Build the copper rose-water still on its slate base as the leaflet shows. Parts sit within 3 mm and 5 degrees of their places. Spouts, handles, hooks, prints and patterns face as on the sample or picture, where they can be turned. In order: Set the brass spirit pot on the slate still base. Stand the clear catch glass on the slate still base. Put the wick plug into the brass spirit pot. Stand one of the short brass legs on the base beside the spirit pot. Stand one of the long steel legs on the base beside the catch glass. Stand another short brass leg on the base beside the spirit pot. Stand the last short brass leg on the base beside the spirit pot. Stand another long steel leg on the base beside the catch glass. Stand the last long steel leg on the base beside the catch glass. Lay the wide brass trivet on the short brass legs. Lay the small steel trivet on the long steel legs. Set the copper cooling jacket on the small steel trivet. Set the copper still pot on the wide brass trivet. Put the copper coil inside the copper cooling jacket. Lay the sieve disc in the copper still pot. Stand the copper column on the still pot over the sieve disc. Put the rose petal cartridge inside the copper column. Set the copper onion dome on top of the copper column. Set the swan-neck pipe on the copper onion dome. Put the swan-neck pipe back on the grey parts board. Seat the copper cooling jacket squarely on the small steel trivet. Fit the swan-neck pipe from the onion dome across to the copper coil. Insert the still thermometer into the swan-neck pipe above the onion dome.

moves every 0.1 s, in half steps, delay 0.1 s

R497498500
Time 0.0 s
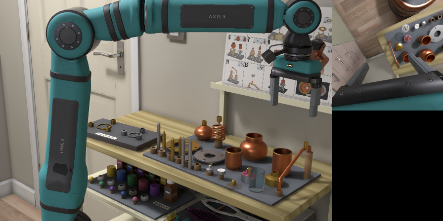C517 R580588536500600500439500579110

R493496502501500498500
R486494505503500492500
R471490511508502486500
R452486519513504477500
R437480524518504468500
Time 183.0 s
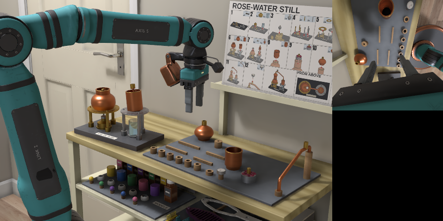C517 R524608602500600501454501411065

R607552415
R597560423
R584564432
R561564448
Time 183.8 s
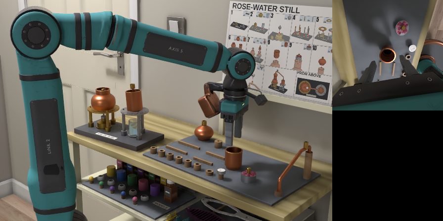C517 R551627582500600501454501411065

hold
hold
hold
hold
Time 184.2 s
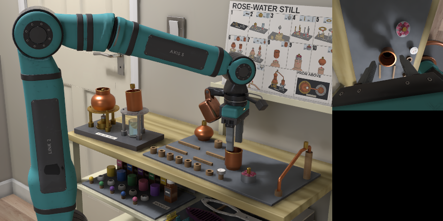C517 R551629581500600500454501411065

hold
R498498501
R496498502
hold
hold
R498498501
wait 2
R499508498
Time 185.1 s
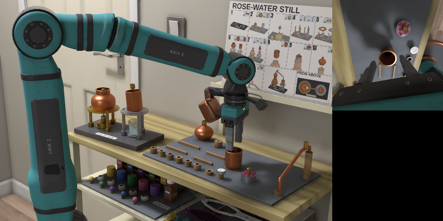C517 R551629582500600500454501411065

R499520498498500501500
R499534498
R497540499
R497536499
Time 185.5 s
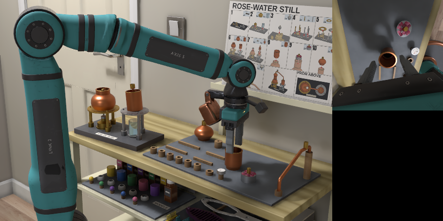C517 R551632581500600500454500411065

R497526499
R497514499
R498506501
hold
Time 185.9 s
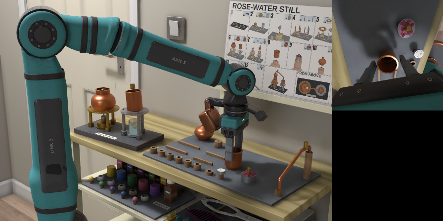C517 R551638581500600500454500411065

R498498501500500500474
hold
hold
hold
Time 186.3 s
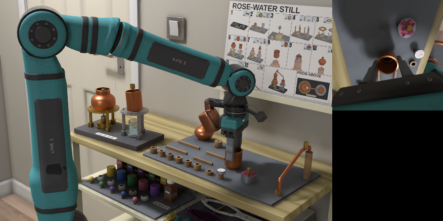C517 R551638582500600500454500411050

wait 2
R497486499
R496470500
R488442506
R477418516
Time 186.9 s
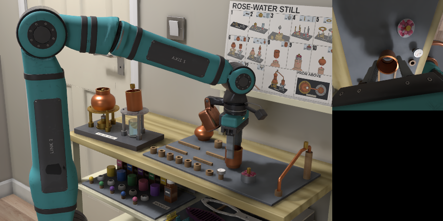C517 R551636582500600500454500411050

R459400530
R443394543
R426400554
R417406561
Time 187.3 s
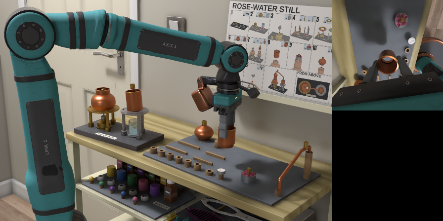C517 R544620587500600499454499411050

R409416567
R404422572
R401430574
R399434575
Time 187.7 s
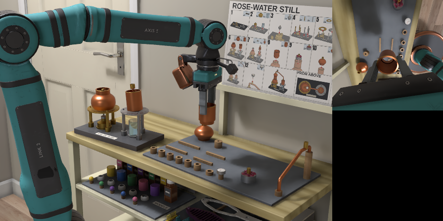C517 R532608597500600499454499411050

R397438576503500501500
R397442578
R394448578
R393452580
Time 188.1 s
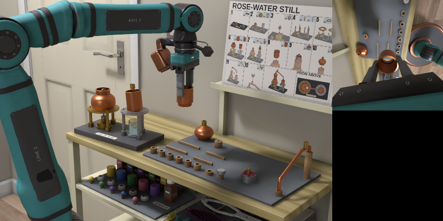C517 R513596611501600499454500411050

R393456580
R391458581
R389464582
R389466582
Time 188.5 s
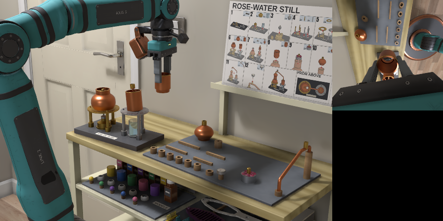C517 R495589624501600499454500411049

R390470584
R389474585
R389480585
R387484586
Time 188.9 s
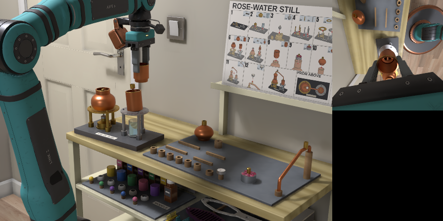C517 R477584638501600500454500411049

R386492584
R386500584
R389512582
R395526579
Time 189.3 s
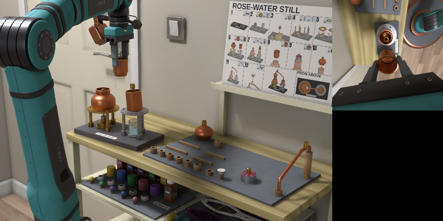C517 R459583652501600500454500411049

R412542566
R432552551
R458554531
R477548516
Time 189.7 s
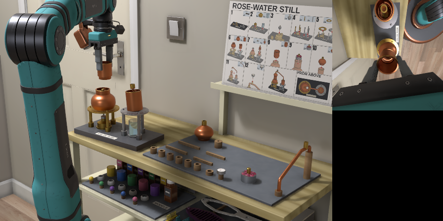C517 R445590663500600500454500411049

R491536505
R497524499
hold
R499504498
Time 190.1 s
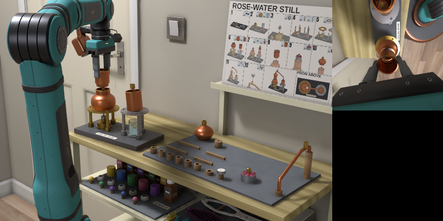C517 R443596664500600500454500411049

hold
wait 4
R500496496
hold
hold
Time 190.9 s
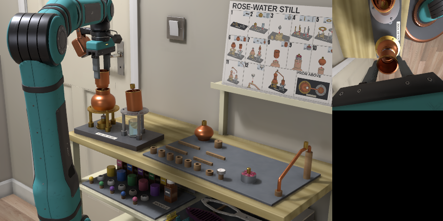C517 R443596664500600500454500411049

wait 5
R501504497
R501510497
R501516497
R499518498
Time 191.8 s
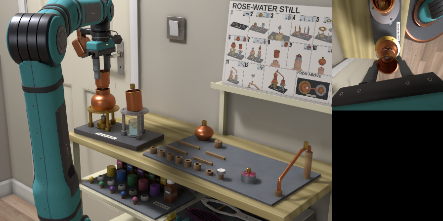C517 R444597664500600500454500411049

R499520498
R499520498
R499520498
R499520498
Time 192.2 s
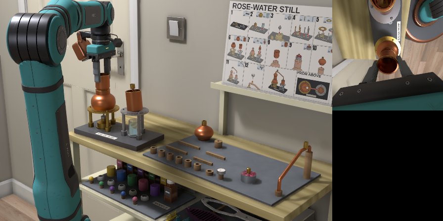C517 R444600664500600500454500411049

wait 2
R499504498
R499502498
hold
R499500498
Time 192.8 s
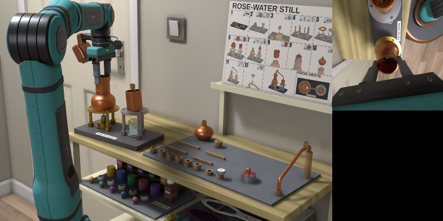C517 R444601664500600500454500411049

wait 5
R499502498502500499512
hold
hold
hold
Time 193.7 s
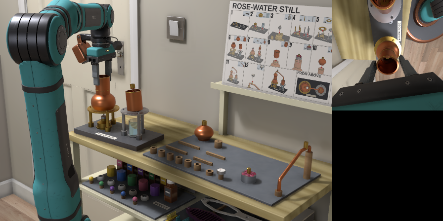C517 R444602664500600500454500411061

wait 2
R499484498
R499470498
R502454495
R506448490
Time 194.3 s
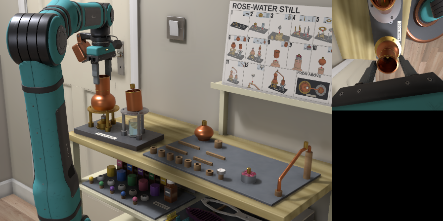C517 R444600664500600501454501411061

R528452472
R551462451
R575476427
R590490413
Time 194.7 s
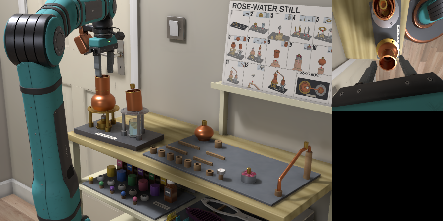C517 R447593661500600501454501411061

R600502406
R603510404
R603514404
R602518405
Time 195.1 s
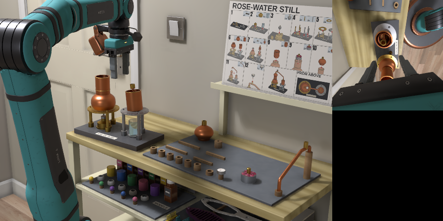C517 R461592648500600501454501411061

R602520405
R602524405
R603526404
R604528406497500499464
